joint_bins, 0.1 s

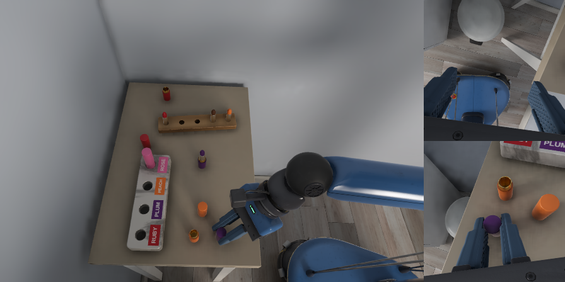R joints 15 -7 101 22 -59 145, 521 -260 34, 63 16 -76, 25 -97 0, 20. L joints -32 25 86 2 -105 -153, 519 -64 130, 7 -8 -99, -10 -99 7, 94. Torso joints 721. Camera 593 -148 612, -13 -50 -86, -98 18 5

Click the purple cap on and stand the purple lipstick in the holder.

127 128 134 125 124 133 0 128 128 128 128 128 128 255 128
